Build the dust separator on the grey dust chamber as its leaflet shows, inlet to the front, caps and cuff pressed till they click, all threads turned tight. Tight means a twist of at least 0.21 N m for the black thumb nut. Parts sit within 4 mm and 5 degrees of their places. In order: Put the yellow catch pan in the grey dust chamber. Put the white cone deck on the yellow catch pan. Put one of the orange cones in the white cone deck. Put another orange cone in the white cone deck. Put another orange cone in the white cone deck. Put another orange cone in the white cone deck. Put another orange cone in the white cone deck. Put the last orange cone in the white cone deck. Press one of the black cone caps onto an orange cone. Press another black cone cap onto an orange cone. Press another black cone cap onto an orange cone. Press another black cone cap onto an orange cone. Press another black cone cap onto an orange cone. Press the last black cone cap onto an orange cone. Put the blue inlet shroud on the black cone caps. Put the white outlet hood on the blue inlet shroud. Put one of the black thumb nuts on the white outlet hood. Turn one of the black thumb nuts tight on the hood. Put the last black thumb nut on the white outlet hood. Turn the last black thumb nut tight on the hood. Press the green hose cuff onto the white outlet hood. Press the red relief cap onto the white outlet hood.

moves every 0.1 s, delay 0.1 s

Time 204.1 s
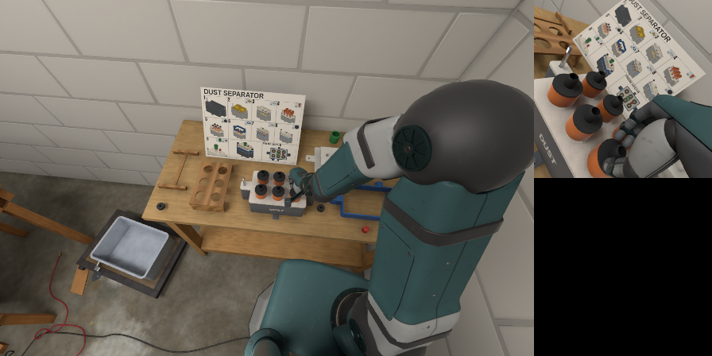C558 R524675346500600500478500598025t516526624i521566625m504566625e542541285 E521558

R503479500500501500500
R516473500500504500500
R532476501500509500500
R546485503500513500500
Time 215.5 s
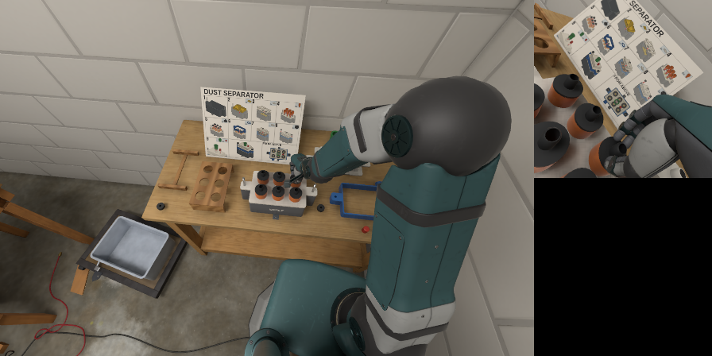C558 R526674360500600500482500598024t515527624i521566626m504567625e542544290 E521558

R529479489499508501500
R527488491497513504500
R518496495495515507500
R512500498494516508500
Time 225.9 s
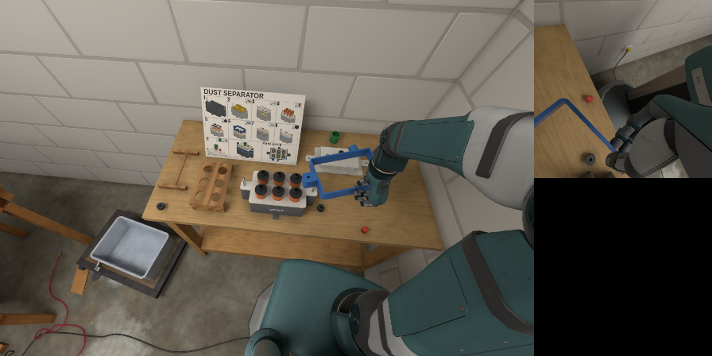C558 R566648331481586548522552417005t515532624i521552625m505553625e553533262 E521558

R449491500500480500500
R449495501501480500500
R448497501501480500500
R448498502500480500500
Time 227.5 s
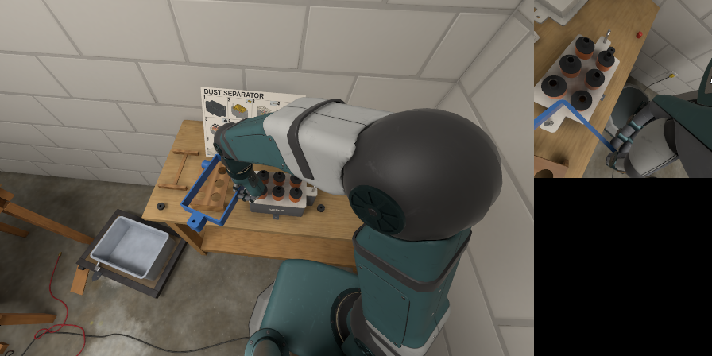C558 R478652331451586514579551466005t515532624i521552625m504553625e527540275 E521558

hold
hold
R501499500501500501500
hold
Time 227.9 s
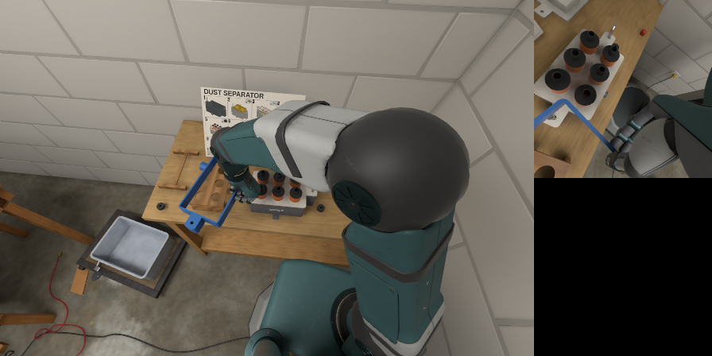C558 R477655332451586513579551466005t515532624i521552625m504553624e525542277 E521558

hold
R502499501 B500500499
B500500493
B500500484
B500500475
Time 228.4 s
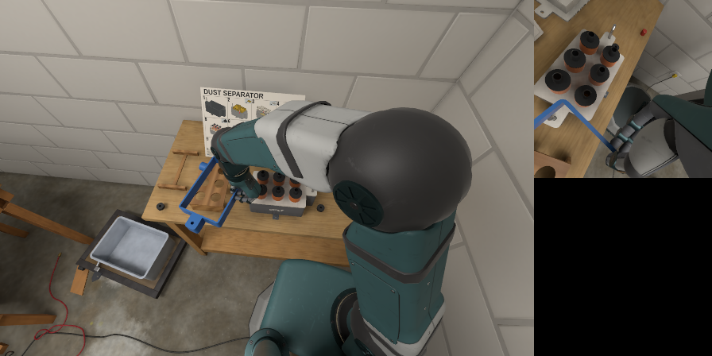C558 R477655332450586514579551467005t515532624i521552625m504553624e525541277 E521558

B500500467
B500500459
B500500450
R502499501 B500500444
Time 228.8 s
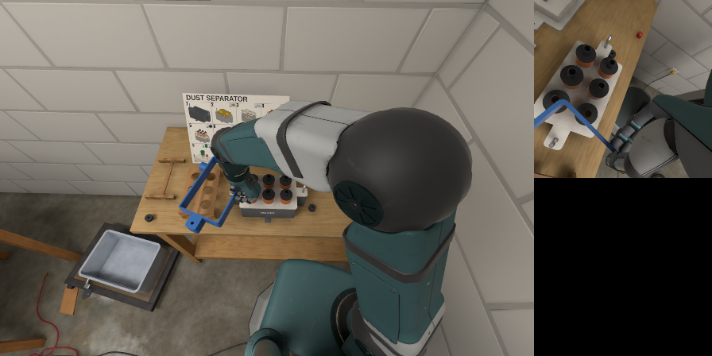C558 R477655332450586514579551467005t515532624i521552625m504553624e525541277 E521558

B500500438
B500500432
B500500427
B500500422
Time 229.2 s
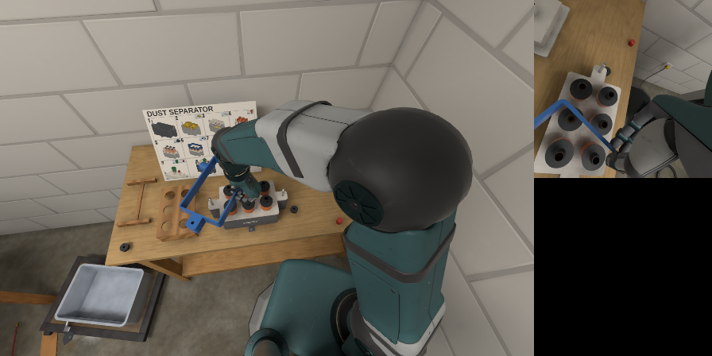C558 R477655332450586514579551467005t515532624i521552625m504553624e525541277 E521558

B500500419
B500500416
R502499501 B500500415
B500500413
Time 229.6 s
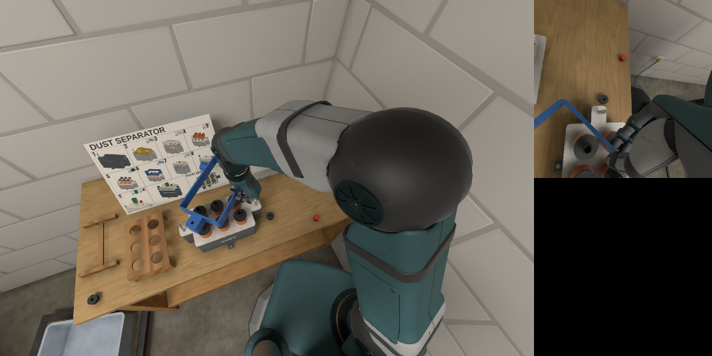C558 R477655332450586514579551467005t515532624i521552625m504553624e525541277 E521558

B500500413
B500500414
B500500416
B500500418
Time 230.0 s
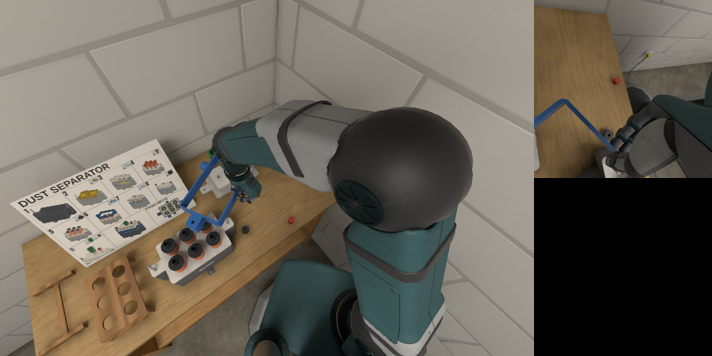C558 R477655332450586514579551467005t515532624i521552625m504553624e525541277 E521558

B500500422
B500500426
B500500432
R500499499 B500500437
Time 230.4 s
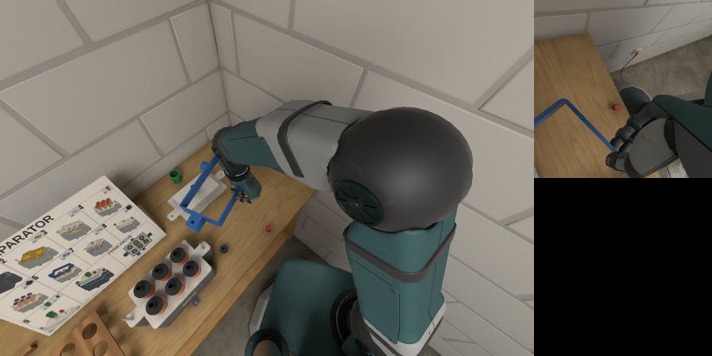C558 R477655332450586514579551467005t515532624i521552625m504553624e525541277 E521558

B500500444
B500500450
B500500458
B500500466
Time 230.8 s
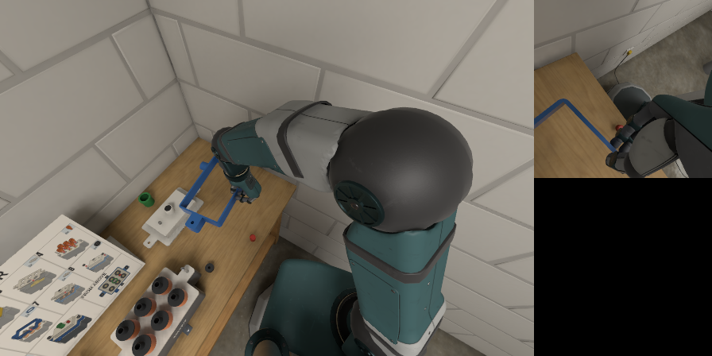C558 R477655332450586514579551467005t515532624i521552625m504553624e525541277 E521558

B500500475
R500500500 B500500483
B500500491
R500499500 B497500498
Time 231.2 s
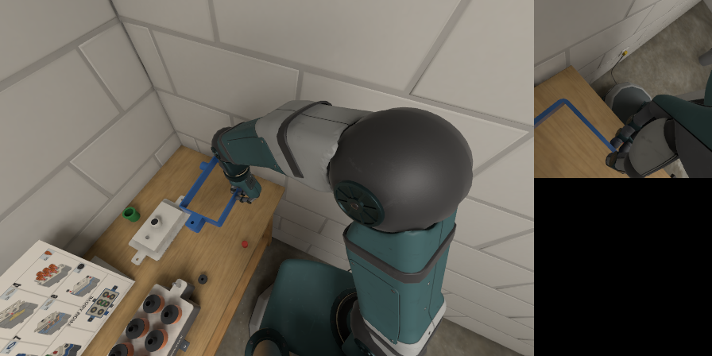C558 R477655332450586514579551467005t515532624i521552625m504553624e525541277 E521558

B491500501
B482500501
B472500500
B463500500
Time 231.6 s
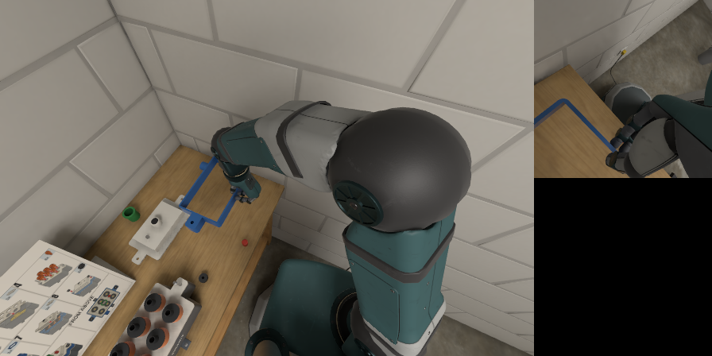C558 R477655332450586513579551467005t515532624i521552625m504553624e525542277 E521558

B456500500
B449500500
R500499499 B442500500
B437500500
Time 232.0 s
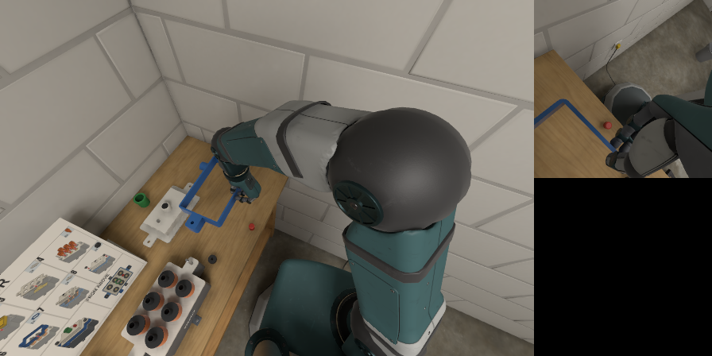C558 R477655332450586514579551467005t515532624i521552625m504553624e525541277 E521558

B433500500
B430500500
B427500500
B426500500
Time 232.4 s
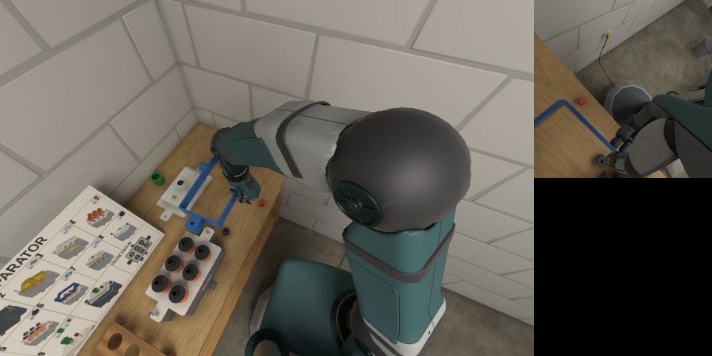C558 R477655331450586514579551467005t515532624i521552625m504553624e525541277 E521558

B427500500
B429500500
B431500500
B435500500
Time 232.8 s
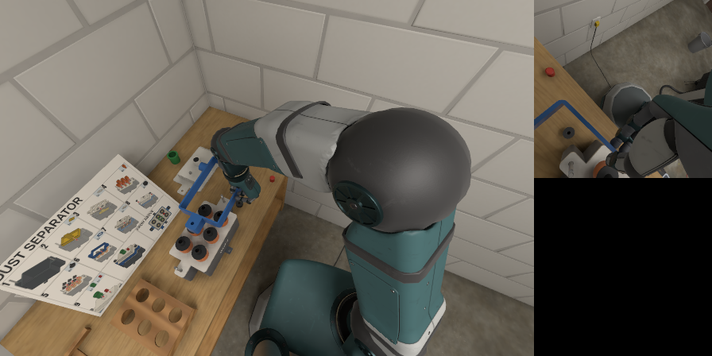C558 R477655332450586514579551467005t515532624i521552625m504553624e525541277 E521558

B440500500
B446500500
B453500500
B460500500
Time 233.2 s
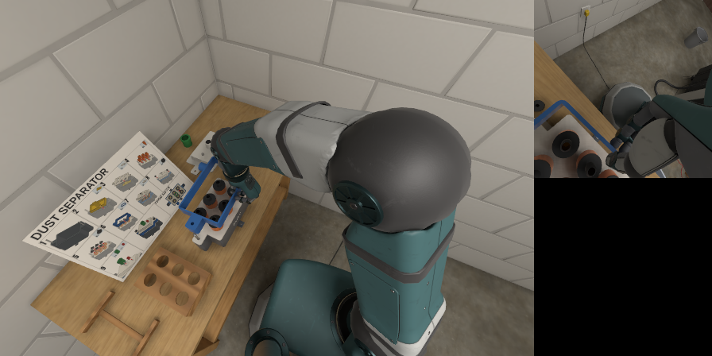C558 R477655332450586514579551467005t515532624i521552625m504553624e525541277 E521558

B469500500
B477500500
B486500500
B495500502
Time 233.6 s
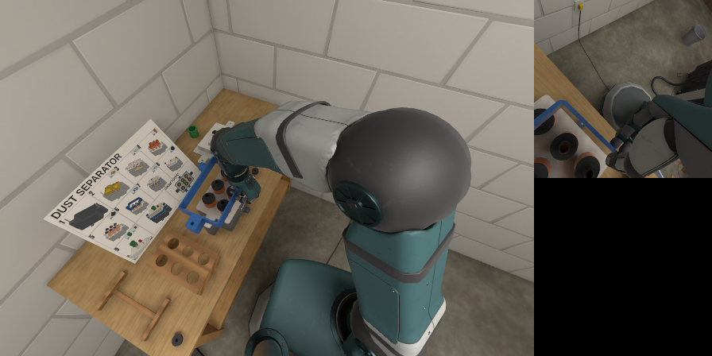C558 R477655332450586514579551467005t515532624i521552625m504553624e525541278 E521558

B500500511
B501500526
B500500542
R499499498m500496499 B500500556
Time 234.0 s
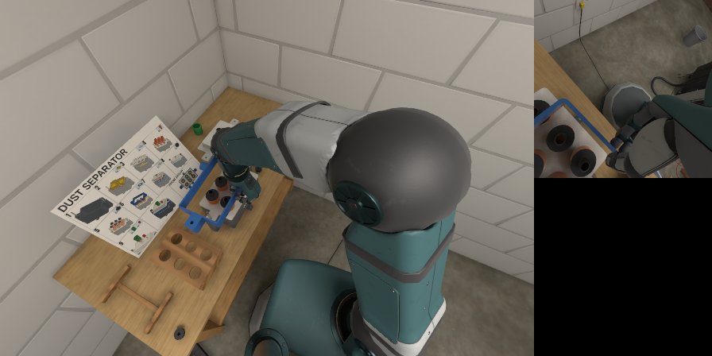C558 R477655331450586514579551467005t515532624i521552625m504553624e524542277 E521558

B500500566
R500499500 B500500572
B500500574
B500500570
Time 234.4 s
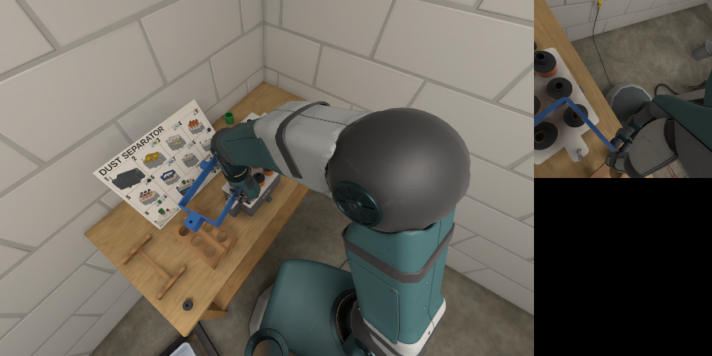C558 R476655331450586514579551467005t515532624i521552625m504552625e524542277 E521558

B500500563
B500500551
B500500537
R502499501 B500500520
